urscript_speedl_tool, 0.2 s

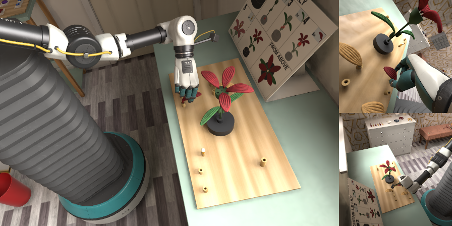R -39 652 535, -19 98 -5, 16 -2 -99, 12, tips 15 28 124, 15 66 125, 6 43 71, -9 41 63, -21 39 57. Base. Camera 712, -13 80 58, 99 16 0

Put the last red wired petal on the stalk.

speedl(in_tool([-0.011, -0.001, -0.060, 0.00, 0.00, 0.00]), a=5)
rq_move(233)
set_thumb([0.000, 0.000, 0.000])
set_index([0.000, 0.000, 0.000])
set_middle([0.000, 0.000, 0.000])
set_ring([0.000, 0.000, 0.000])
set_little([0.000, 0.000, 0.000])
set_base([0.000, 0.000, 0.00])
